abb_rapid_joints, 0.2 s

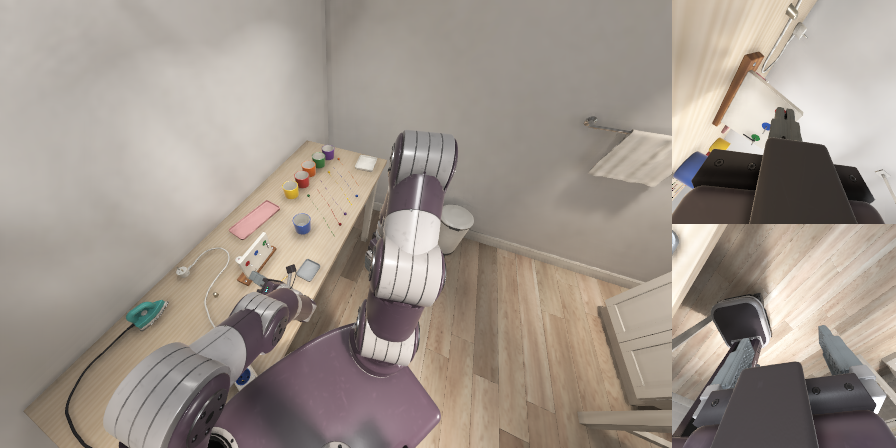R joints 45 15 26 120 0 18 -44, 268 -396 938, 0 0 -100, 0 -100 0, 94. L joints -54 40 77 43 81 -78 99, 469 -6 899, 91 40 -14, -8 48 87, 2. Torso joints 735. Base. Camera 7 -45 1608, 55 -35 -76, -54 -84 0
T_ROB_R: MoveAbsJ [44.6,15.4,25.9,120.2,-0.2,18.5,-44.4], vmax, fine, tool0;
T_ROB_R: g_MoveTo 94.0;
T_ROB_L: MoveAbsJ [-53.8,40.5,77.0,43.3,80.8,-78.4,99.2], vmax, fine, tool0;
T_ROB_L: g_MoveTo 1.9;
Set_torso [735.1];
Set_base [0.0,0.0,0.0];

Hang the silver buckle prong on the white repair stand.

T_ROB_R: MoveAbsJ [44.6,15.4,25.9,120.2,-0.1,18.5,-44.5], vmax, fine, tool0;
T_ROB_L: MoveAbsJ [-55.0,51.6,71.7,34.0,84.4,-84.6,104.9], vmax, fine, tool0;
T_ROB_L: g_MoveTo 0.0;
